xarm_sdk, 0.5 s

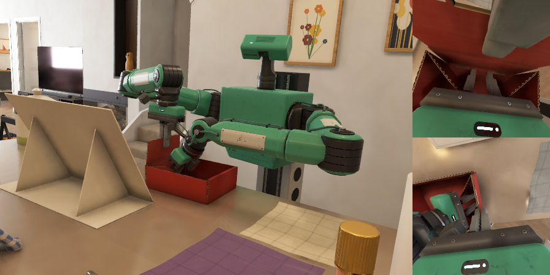R 551 -17 1045, 1 -2 -100, 24 -97 2, 3. L 545 5 938, 15 -57 -81, -97 -25 0, 25. Base. Camera 1220 814 1286, -70 -68 -20, -70 71 6
right.set_servo_cartesian([551.4, -17.0, 1044.5, 178.7, -0.4, 13.7])
right.set_gripper_position(21)
left.set_servo_cartesian([544.7, 5.4, 938.3, -179.9, -36.0, -75.5])
left.set_gripper_position(196)
base.move(0.0, 0.0, 0.0)

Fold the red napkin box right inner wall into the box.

right.set_servo_cartesian([559.6, -34.7, 1042.1, 185.9, 0.2, 14.5])
right.set_gripper_position(0)
left.set_servo_cartesian([545.1, 5.6, 929.2, -179.9, -35.1, -75.3])
left.set_gripper_position(197)
base.move(-0.3, 0.0, 0.0)
